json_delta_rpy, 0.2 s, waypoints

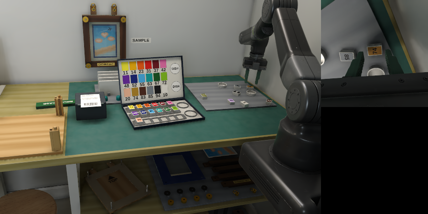R 730 -242 855, 0 0 -100, -40 -92 0, 43. Base. Camera -512 598 1382, 86 -25 -45, -25 -97 5

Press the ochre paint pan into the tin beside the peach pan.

{"arm": {"position": {"x": -0.1, "y": 0.4, "z": -4.0}, "rotation": {"roll": 0.0, "pitch": 0.1, "yaw": 0.5}}, "base": {"forward": 0.0, "left": 0.2, "turn_left": 0.0}}
